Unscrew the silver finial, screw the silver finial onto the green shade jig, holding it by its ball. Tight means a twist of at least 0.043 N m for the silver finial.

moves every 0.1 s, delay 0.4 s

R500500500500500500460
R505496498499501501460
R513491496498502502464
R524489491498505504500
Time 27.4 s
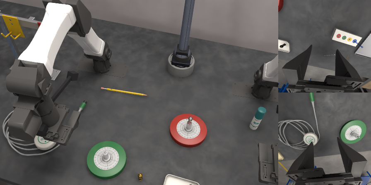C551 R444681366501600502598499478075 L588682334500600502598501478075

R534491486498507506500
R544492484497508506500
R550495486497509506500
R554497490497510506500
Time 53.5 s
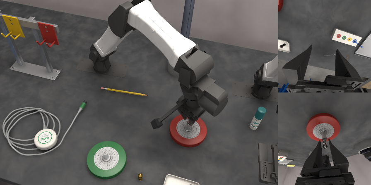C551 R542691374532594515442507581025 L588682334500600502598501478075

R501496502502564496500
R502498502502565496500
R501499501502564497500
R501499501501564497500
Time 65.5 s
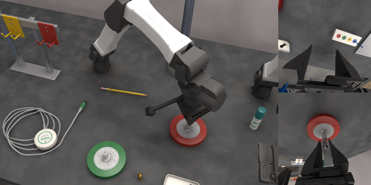C551 R541690374537593504472507596025 L588682334500600502598501478075

R501499500502564497500
R502499500502564497500
R504500499502564497500
R504501499502564497500
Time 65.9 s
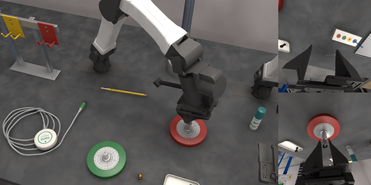C551 R541689375531592475557503582025 L588682334500600502598501478075

R502502500502564498500
R500502499502564498500
R499502498503561498493
R500502498502541499500
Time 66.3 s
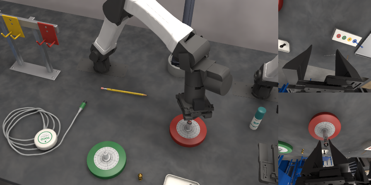C551 R541688376505592462600498508025 L588682334500600502598501478075

R501502499501515501492
R500500500498481502500
R499499500497454502500
R497499499496440503500
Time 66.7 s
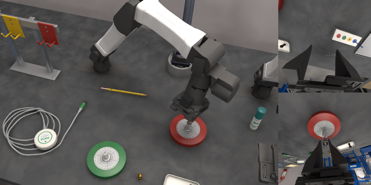C551 R541688375479594474570496429018 L588682334500600502598501478075

R497500498496436503496
R497500500497434503500
R498501500497434503500
R498501500497434503500
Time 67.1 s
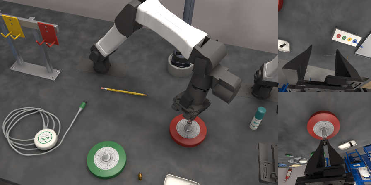C551 R542688376483594470580495440013 L588682334500600502598501478075

R498502499497435503500
R498504500498435504500
R499506500499435504500
R499506500499435504500
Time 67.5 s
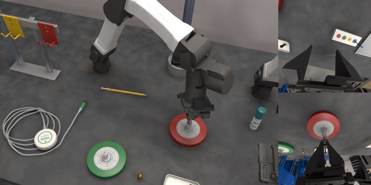C551 R541687374511591461597498524013 L588682334500600502598501478075

R498506500499436504500
R499505500498436504500
R499504500498436504500
R499504500498436504500
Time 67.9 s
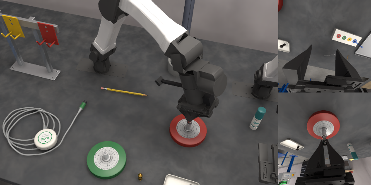C551 R542688374536591479541504591013 L588682334500600502598501478075

R499503501498440504500
R498502500499460503500
R497502499500486502512
R497500498500520500500
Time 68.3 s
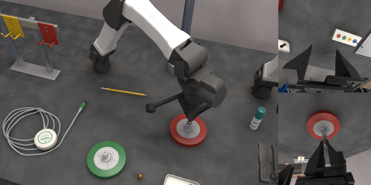C551 R542688374539592506466509594013 L588682334500600502598501478075

R497498498501547499500
R497498501502561498500
R498499502503565498500
R497500502503566498500
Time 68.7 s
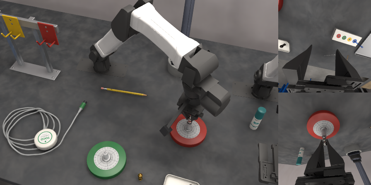C551 R542688374525594525415509551013 L588682334500600502598501478075

R499499502502565497500
R500497503501564496500
R501495502501564495500
R502497501501564496500
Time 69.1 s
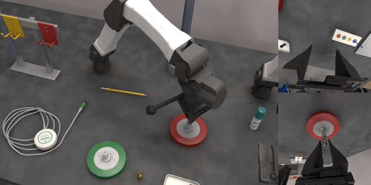C551 R542688374538592504472507596025 L588682334500600502598501478075

R502499500502565497500
R503499500502564497500
R504500499501564497500
R503502499502564498500
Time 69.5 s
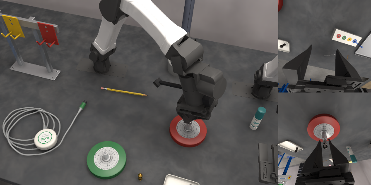C551 R541689375531592476557503582025 L588682334500600502598501478075

R502502500502564498500
R501502499503564498500
R500501499503560498486
R499501499502542499500
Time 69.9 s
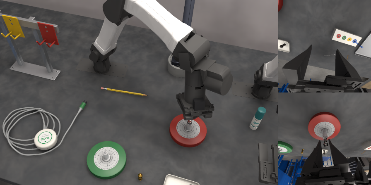C551 R541688376505592462600498508025 L588682334500600502598501478075

R499502499500519500500
R499502499500506501496
hold
hold
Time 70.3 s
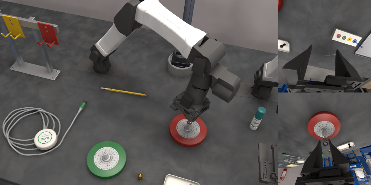C551 R542688376479594474570496429023 L588682334500600502598501478075

hold
R499502499
hold
hold
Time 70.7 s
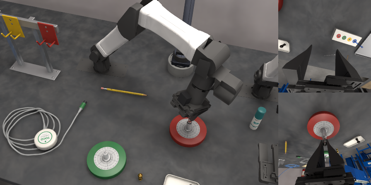C551 R542688376475594478557496418013 L588682334500600502598501478075

R499501500499476502500
R499499501497451503500
R496500500496437503500
R495501498496435503500
R496502499497434503500
R497502500498435503500
R498502499497435503500
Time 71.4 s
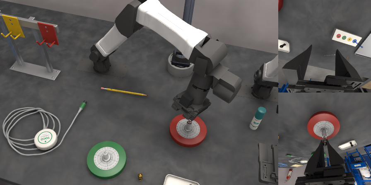C551 R542688376480594473572496431013 L588682334500600502598501478075

R498503499497435503500
R499505499498435504500
R500507499498435504500
R500507500498435504500
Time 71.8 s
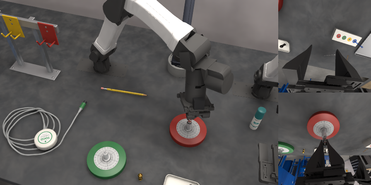C551 R541687375512591461597498524013 L588682334500600502598501478075

R500506500499435504500
R500506501499435505500
R500505501498435504500
R500505502498436504500
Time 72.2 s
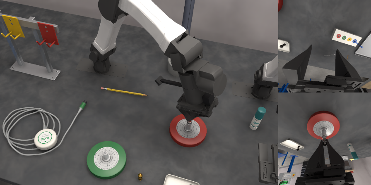C551 R541687374536591479542504591013 L588682334500600502598501478075

R501504502499441503500
R499504501500461503500
R499503501500486502512
R499501501501520500500
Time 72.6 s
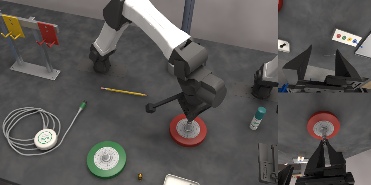C551 R542688374537592509455509589013 L588682334500600502598501478075

R499500501502547499500
R499498503503561497500
R499494503502564496500
R500493503501564495500
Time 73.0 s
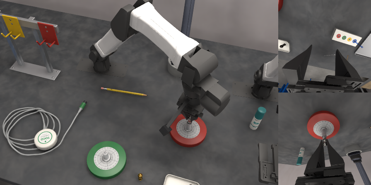C551 R542688375525594524415509552020 L588682334500600502598501478075

R501494502501564495500
R501496502502564496500
R501497501502564496500
R501498502502565496500
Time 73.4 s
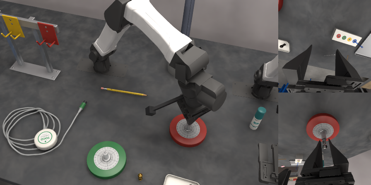C551 R541690375537593505472506596025 L588682334500600502598501478075

R502499501502564497500
R502498501502564497500
R504498500502564497500
R503500500502564497500
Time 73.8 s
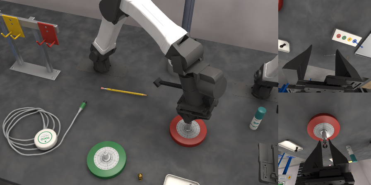C551 R541689375531592475557503582025 L588682334500600502598501478075

R502503500502564498500
R501503499503565499500
R500502498503561499493
R500502498501541499500
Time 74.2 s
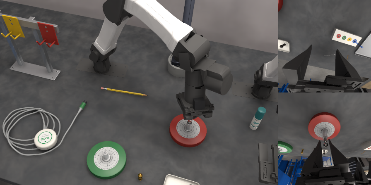C551 R541688376505592462600498508025 L588682334500600502598501478075

R500501500500516500493
R500500500499481501500
R499499500497454502496
R497500500496439503500
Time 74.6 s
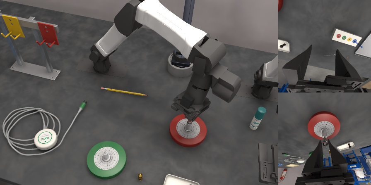C551 R542688376479594474570496429018 L588682334500600502598501478075

R496501499497436503500
R497501499497435503500
R498502501497434503500
R498502500497435503500
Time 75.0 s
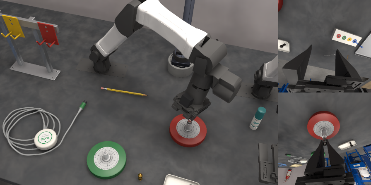C551 R542688376483594470580495440013 L588682334500600502598501478075

R498503500498434504500
R499505500498434504500
R500506500498435504500
R500506501498436504500
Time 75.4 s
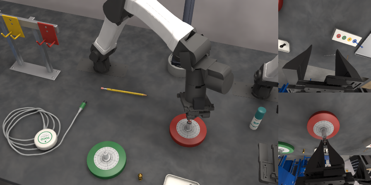C551 R541687375512591461597498524013 L588682334500600502598501478075

R500506501499436504500
R500506501499435504500
R500505501499435504500
R500505502498436504500
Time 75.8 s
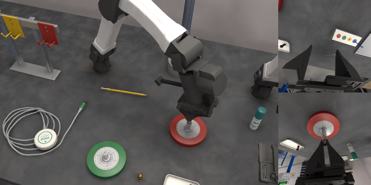C551 R541687374536591479541505591013 L588682334500600502598501478075

R500504502498439504500
R499503501500459503500
R498503500501486502512
R499501501501520500500
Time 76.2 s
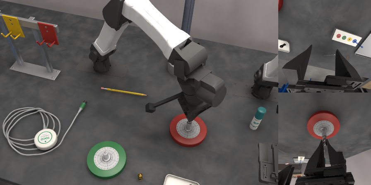C551 R542688374537592509456509589013 L588682334500600502598501478075

R499500502502547498500
R498498503502561497500
R499495502502565496500
R501494502502565496500
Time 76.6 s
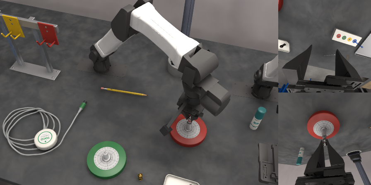C551 R542688374524594525415509551017 L588682334500600502598501478075

R501495502502564495500
R501496502502564495500
R500497502502565496500
R501498501502565497500
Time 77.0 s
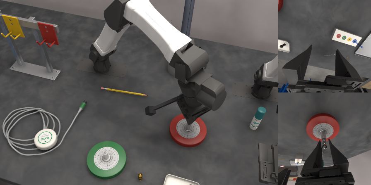C551 R541689375537593504472507596025 L588682334500600502598501478075

R502499501502564497500
R503499501502564497500
R505499499501564497500
R504501499502564498500
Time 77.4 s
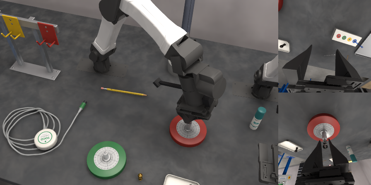C551 R541689375531592476557503582025 L588682334500600502598501478075

R502502500502564498500
R500502500503565498500
R499501498503561498486
R500501498502540499500
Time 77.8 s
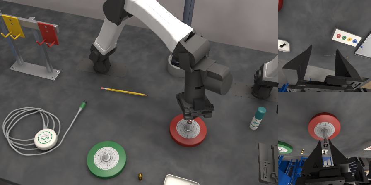C551 R541688376505592462600498508025 L588682334500600502598501478075

R499501499501519501500
R500501499500506501496
hold
hold
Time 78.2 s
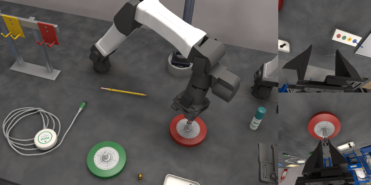C551 R542688376479594474570495429014 L588682334500600502598501478075

R499499499498476501500
R499497501497451502500
R497498500496438502500
R496498498496435503500
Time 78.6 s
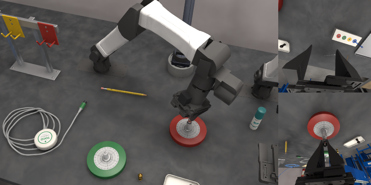C551 R542688376475594478558496418013 L588682334500600502598501478075

R497499499496434503500
R498500500497435502500
R499500500497435502500
R500501500497434503500
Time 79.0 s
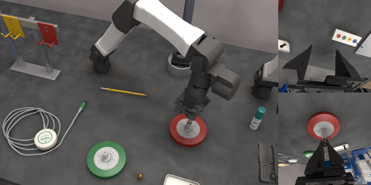C551 R542688376488593466591496458013 L588682334500600502598501478075

R501502500498435503500
R501504500499435503500
R502504500499435503500
R502504501499435503500
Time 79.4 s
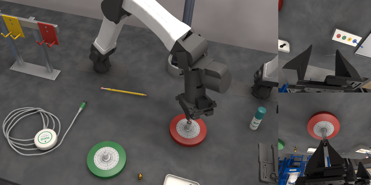C551 R541687375519591464589500545013 L588682334500600502598501478075

R502504501499435503500
R502503502499435503500
R502503502499436503500
R501502502499440502500
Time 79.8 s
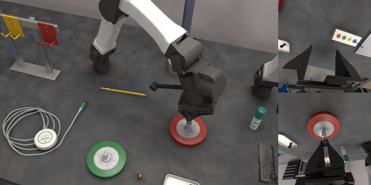C551 R541688374538592486521506598013 L588682334500600502598501478075

R500501502500460502500
R499501501501486501512
R499499501501520499500
R501498503502547498500
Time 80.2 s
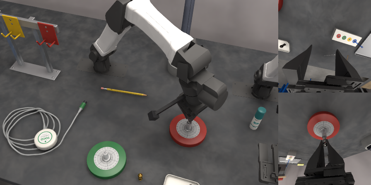C551 R542688374532593516437509577013 L588682334500600502598501478075

R499496504503562496500
R500494503502564496500
R500494503502564496500
R501495502502564495500
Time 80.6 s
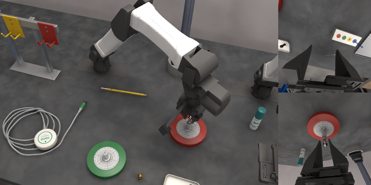C551 R542688374526594522420508559025 L588682334500600502598501478075

R501496502502564495500
R501496502502564496500
R501498502502564497500
R502499501502564497500
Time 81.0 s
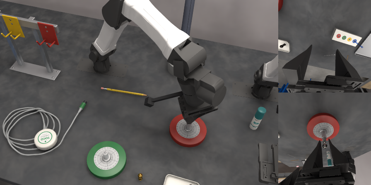C551 R541688375538593496494506600025 L588682334500600502598501478075

R502499501501564497500
R504500500501564497500
R503502500502564498500
R502503499503564498500
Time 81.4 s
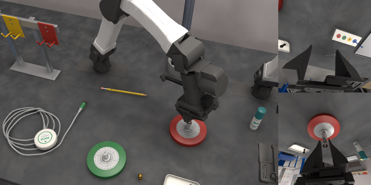C551 R541688375525592470574502568025 L588682334500600502598501478075

R501502498503564498500
R500501498502560498493
R500501498501541499500
R500502499500515500493
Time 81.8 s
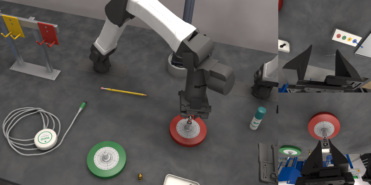C551 R541688376498593463599497486025 L588682334500600502598501478075

R501501500499481501500
R499500500497454503496
R497500499497440503500
R497501498497436503500
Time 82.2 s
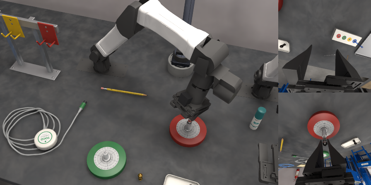C551 R541688376476594476561496421018 L588682334500600502598501478075

R498502499497435503500
R499502499497435502500
R499503500497435503500
R499504500497435503500
